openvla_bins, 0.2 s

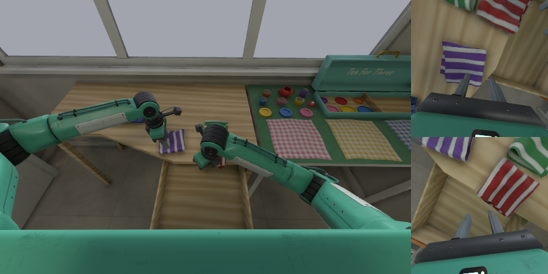R 3 110 662, -11 50 86, 78 -49 39, 41. L -169 18 711, 14 60 79, 12 78 -61, 44. Base. Head 0 52. Camera 1395, 0 -61 -79

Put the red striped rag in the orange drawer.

127 117 135 123 147 147 94 128 130 129 128 127 129 103 128 128 128 128 128
